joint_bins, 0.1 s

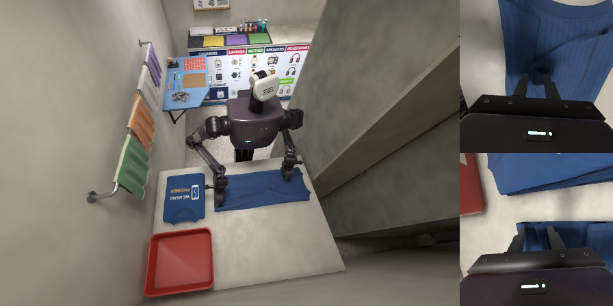R joints -25 34 -23 123 31 -77 99, 359 -275 40, 34 -26 -90, -94 0 -35, 46. L joints -51 4 6 138 -18 -81 108, 224 253 48, 10 8 -99, 100 -1 10, 32. Torso joints 799. Base. Camera 682 -200 1212, -52 5 -85, 12 99 -2

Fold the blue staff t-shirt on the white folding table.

126 128 129 131 128 125 127 115 129 124 129 129 127 121 125 108 128 128 128 128
